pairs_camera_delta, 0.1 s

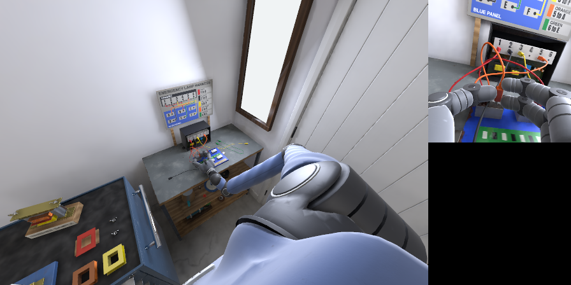R -113 95 1088, -48 -53 70, 86 -44 26, 5, tips 0 -16 158, 15 12 159, -15 13 160. Base. Head -41 41. Camera 1643, 0 -75 -66

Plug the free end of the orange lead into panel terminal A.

position x=+1 y=+4 z=+3 rotation rx=-1.6 ry=+0.3 rz=-0.4 grip=-4 thumb thumb_x=+0 thumb_y=+2 thumb_z=-1 index index_x=+0 index_y=-1 index_z=+0 middle middle_x=+0 middle_y=-3 middle_z=-1 | base forward=+0 left=+0 turn_left=+0.0
